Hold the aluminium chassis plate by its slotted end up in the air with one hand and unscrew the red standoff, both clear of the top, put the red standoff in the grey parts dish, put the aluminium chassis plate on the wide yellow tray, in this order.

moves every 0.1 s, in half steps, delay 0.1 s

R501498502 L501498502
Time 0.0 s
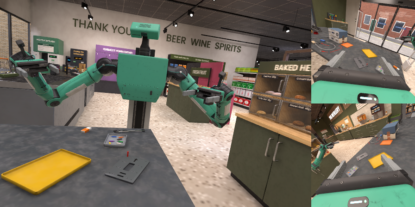C510 R385515438580517442440518422110e338563542 L543521431423509437436496577110e615566538

R514504496496500506500
R532514487491500518500
R553524475484500532500
R571532467478498543500
R581538462475494551500
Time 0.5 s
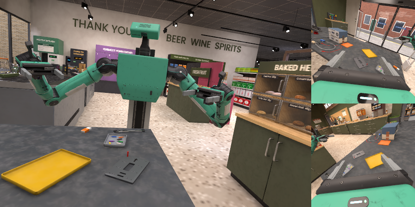C510 R396520432575528441439496421110e337560538 L543521431423509437436496577110e615566538

R585542460474492557500e506476438
R586542457475490560500e515480424
R587540459477488559500e526484415
R585540460481484558500e538486411
R585540460482482557500e550488408
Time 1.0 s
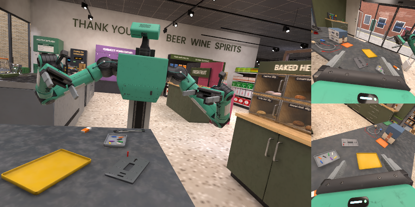C510 R420532420560552439463450422110e342555517 L543521431423509437436496577110e615566538

R584540458483480559500
R585542460485478558500
R585540460489476556500
R583538461491474557500
R583538461493472556500
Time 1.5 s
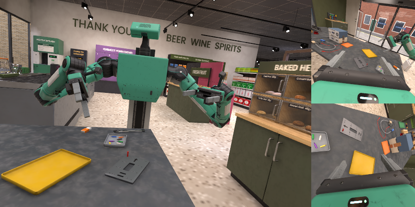C510 R443544408538572442514433427110e359549493 L543521431423509437436496577110e615566538

R583538461495470555500
R583538461500468555500
R581538462503466554500
R581536462504464551500e605460437
R581536462506464550500e613458445
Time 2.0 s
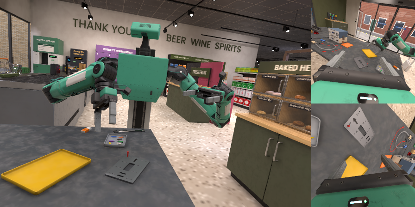C510 R467555397514586450566454440110e385538473 L543521431423509437436496577110e616566538

R579540461510464549500e621454452
R574542461513462547500e627460465
R558548464512466541500e617468476
R538552469512472534500e597478490
R515548475508480523500
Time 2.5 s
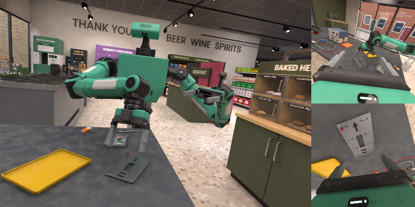C510 R485568386490592461593495464110e416528464 L543521431423509437436496577110e616566538

R501540484505488511500
R494528492
hold
hold
hold
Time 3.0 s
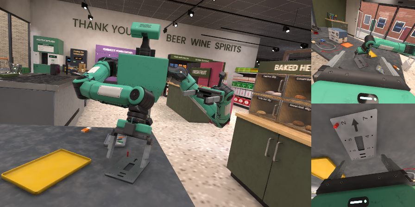C510 R485574383488592463595500469110e420529464 L543521431423509437436496577110e616566538

hold
hold
R497496504
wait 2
R496500502
R494510496
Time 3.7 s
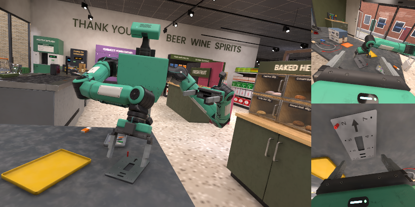C510 R485574383488592463595500469110e420529464 L543521431423509437436496577110e616566538

R490522489
R491530486
R493532486
R496526491
R496518495
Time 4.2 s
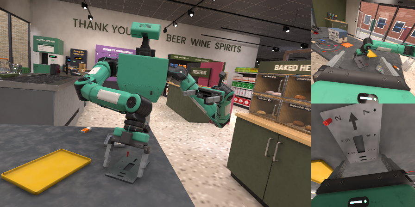C510 R483582380488592463595500468110e422531465 L543521431423509437436496577110e616566538

hold
hold
hold
R498498501502500499460
R498498501502500499460
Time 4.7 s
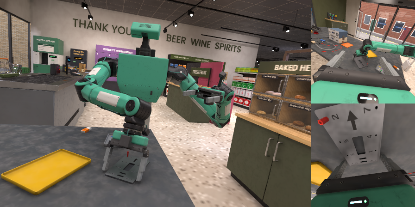C510 R483583379488592463595500469102e423531465 L543521431423509437436496577110e616566538

R498498501500500500460
R497498504498500501490
R497498504498500501490
R497498504500500500490
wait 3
R498498501
hold
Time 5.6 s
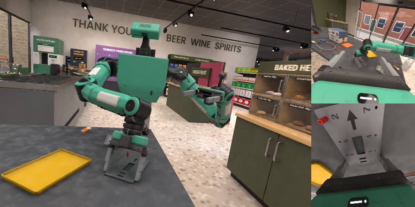C510 R483583379488592463595500469099e422531465 L543521431423509437436496577110e616566538

hold
R499476503500498500500 L485506492508508503460
R499452503500492500500 L470514479517516508460
R500440500499476498500 L456520468527522510460
R502442504499458498500 L446526461535528512460
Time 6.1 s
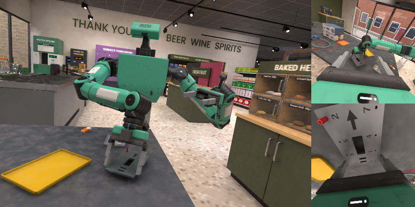C510 R483576379491592462597500477099e419528464 L538525426416512447445483582069e612566530

R502444510497450499500e458494500 L438530458540532510466
R502448519496448500500e455494499 L437532455542534509500
R500454529494448501500e446496503 L439530454543532506500
R497458537492448502500 L441530455546532503500
R496464544489448501500 L442530457546530498500
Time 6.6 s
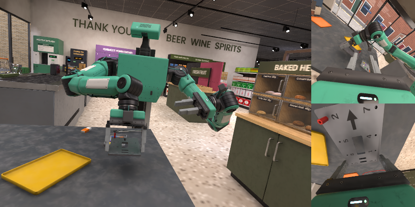C510 R484563384511589457596501526099e404526465 L522534413404519482474445580035e597562505

R498470547489448501500 L441532455545530497500
R497474550487450501500 L443532454544530495500
R497476550485450501500 L443532454545528492500
R496478548483452501500 L445530462541526488500
R495476546483456501500 L445526468538526487500
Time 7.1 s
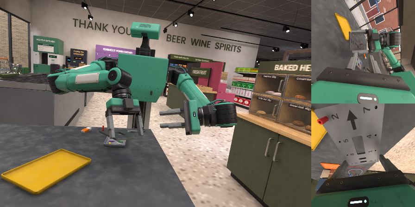C510 R483556397532583454573509568099e386526469 L506543400405524519490417555035e574546480

R495478542484460503500 L448522487533522487500
R497480537484466503500 L450518506529518486500
R499482531486472502500e466468507 L462514518523516487500
R499486527489480501500e465430501 L472508520515512491500
R499490516494488501500e479440499 L483504517508506494500
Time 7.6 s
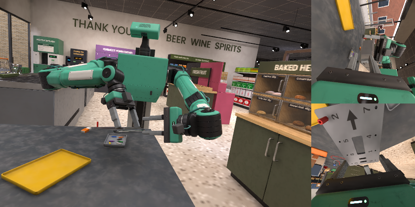C510 R482551406544577454550522584099e375519472 L494548400413525542489406534035e554533470

hold
hold
hold
R499496503
hold
hold
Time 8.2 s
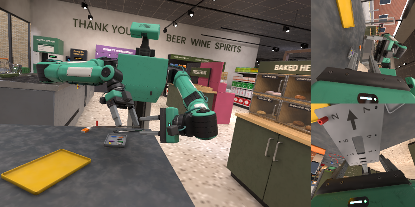C510 R482551407545577454548523585099e373516472 L494548401414526543488406532035e554533470

R502496504 L502496508
L500494509
hold
L501498506
hold
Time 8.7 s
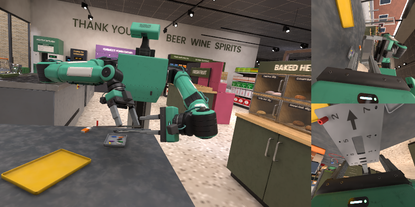C510 R482551407545577454548523585099e374516472 L494548401414526543488406532035e555535470

R501496502
L491500509
L478504515
L464508521501500502500
L455510526
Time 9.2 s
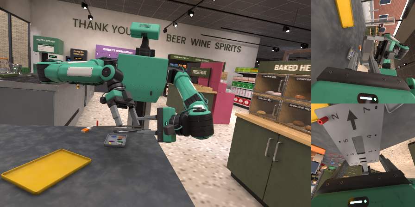C510 R483551407545577454548523585099e374516472 L489549403413526543488406532035e555538472

L455512526502500499500
L461510525
L468506522
L476504516
L487502510
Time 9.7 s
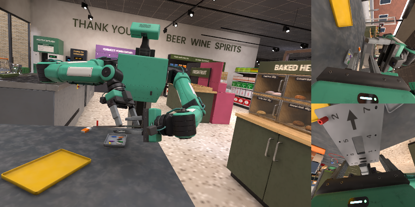C510 R483551407545577454548523585099e374516472 L479552408414526543488406531035e554544474

hold
hold
L501496502500500500464
hold
L500498504
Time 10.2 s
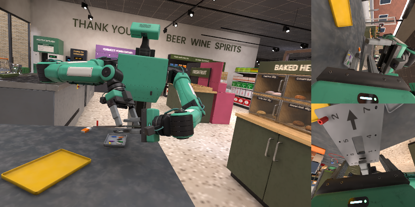C510 R483551407545577454548523585099e374516472 L478553408414526543488406531006e554545474

hold
L500496504
hold
hold
R501500502500500500510
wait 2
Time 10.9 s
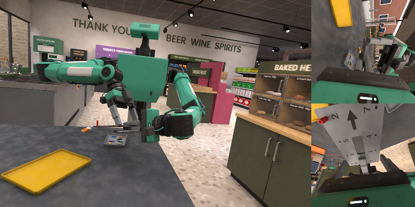C510 R483551407545577454548522585109e374516472 L478553409414526543487406531006e554545474

hold
R496490506502504499500
R490468516505510496500
R488456521514526487500
R489466519532552474500
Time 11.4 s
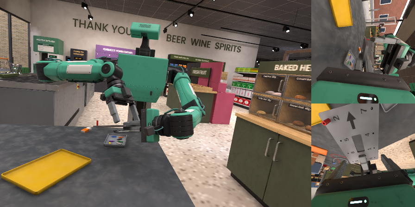C510 R481545409544577454558516580109e372514472 L478553409414526543487406531006e554545474

R493480512543574464460
R493486508546582461460
R491486509545584459460
R487488510545586459460
R485492509543586460460
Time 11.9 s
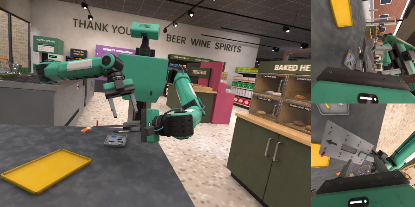C510 R478541411539581456592463514045e373518472 L478553409414526543487406531006e554545474

R483496506541586461475
R483500506541588461500
R483502506541590461500
R482502504539590462500
R482504504538590462500
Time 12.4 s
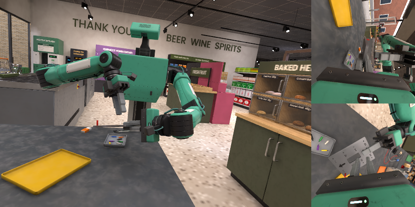C510 R472542412533585459539448424020e373524473 L478553409414526543487406531006e554545474

R482502504536590463500
R482502504534590464500
R482502504534592464500
R482502504534592464500e515534504
R482502504532592465500
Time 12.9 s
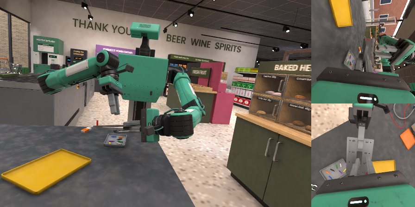C510 R467543413529588461449479416020e375531474 L478553409414526543488406531006e554544474

R483504506530594466500
R483502506529594467500
R482502504529594467500
R482502504529594467500
R482502504528596469500
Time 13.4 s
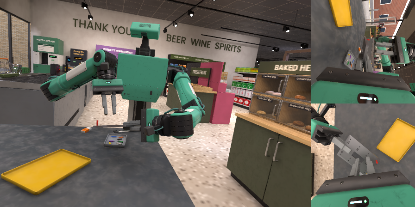C510 R462544414524590463404517480020e378539476 L478553409414526543487406531006e554544474

R482502504526596470500
R482502504525598468500e510514502
R482502504523598469500e494496501
R480502505521598470500e488488499
R480502505521598470500e487486500
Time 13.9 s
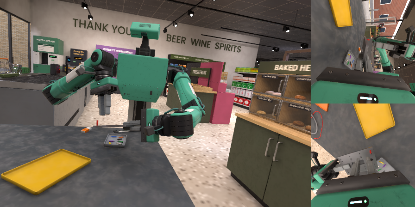C510 R457545414518592465437538568020e379541476 L478553409414526543487406531006e554544474

R482502504520598471500e484478499
R482502504519594474500e491490500
R485500505516582477500
R488500503513568481500
R490500502508552485500
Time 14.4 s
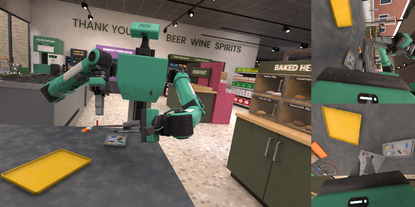C510 R452546414513594469521528594020e378541477 L478553409414526543487406531006e554545474

R493500503505536491500
R495500504503518496500
R499498503
hold
hold
R503508501499500498500
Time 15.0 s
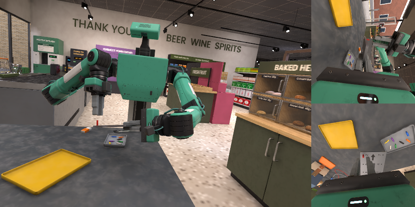C510 R451547415512594469533526591020e378543477 L478553409414526543487406531006e554545474

R502518499499502498500
R500524496499504498500
R503524492498506496500
R504522494
R504514498
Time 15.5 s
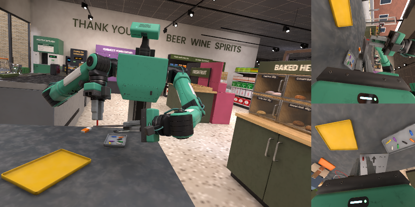C510 R451552413513594468536526590020e378546479 L478553409414526543487406531006e554545474

R503506501
hold
R501498502
R501496502500500500480
hold
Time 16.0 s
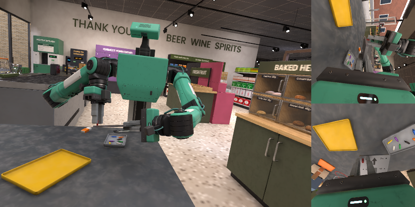C510 R452554412513594468536526590020e378547479 L478553409414526543487406531006e554545474

hold
hold
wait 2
R501498502494454516500
R501498502487406533500
R499498503485390538500
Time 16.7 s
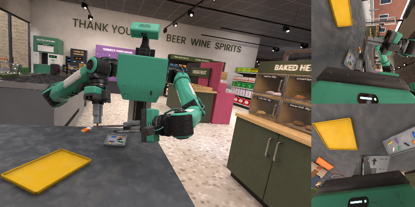C510 R452554412513594468511531594005e376543478 L478553409414526543488406531006e554545474

R499498503485390538500
R499498503487390537500
R499498503487390537500
R499498503485390538500
R501498502485390538500
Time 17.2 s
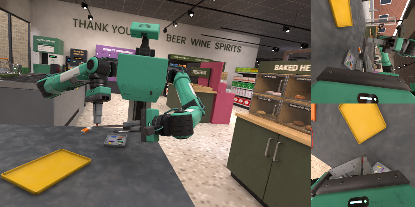C510 R452554412513594468416527547004e370532477 L478553409414526543487406531006e554545474

R501498502487390537500
R501498502487388537500
R501498502484390536500
R499498503484390536500
R499496503485388538500
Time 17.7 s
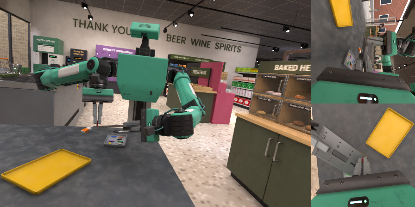C510 R452554412513594468416493446004e366524477 L478553409414526543487406531006e554545474

R501496502485390538500
R501498502485390538500
R501498502487390537500
R499498503487390537500
R501498502485390538500
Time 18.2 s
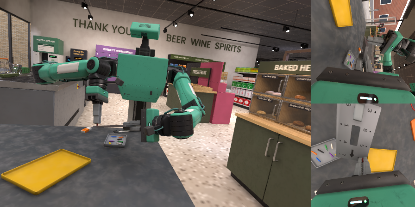C510 R452554412513594468511466406004e365517477 L478553409414526543487406531006e554545474

R501498502485390538500
R502498504485388538500
R499498503485388538500
R499498503487390537500
R499498503487390539500
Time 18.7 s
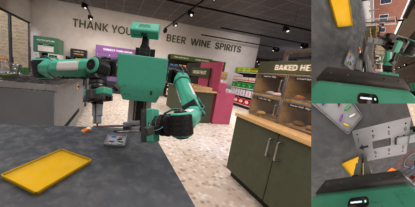C510 R452554412514594467594477474004e364511477 L478553409414526543487406532006e554545474

R501498502486390540500
R501498502485390538500
R499498503486398535500
R499498503491436522500
R499498503497478508500
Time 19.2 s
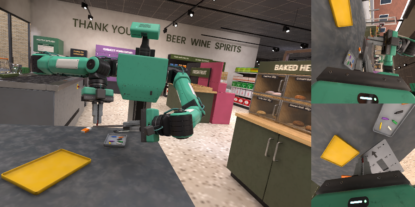C510 R452554412513594468573513567004e363507477 L478553409414526543487406532006e554545474

hold
hold
R499498503500508500516
R499498503502522495500
R501498502509558481500
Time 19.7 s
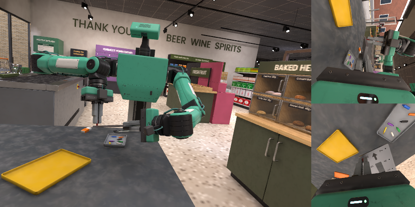C510 R452554413513594468575513565016e363507476 L478553409414526543487406531006e554545474

R501498502512592468500
R501498502514606465500
R502498504514610465500
R504496503513610463500
R502498504513608463500e505514497
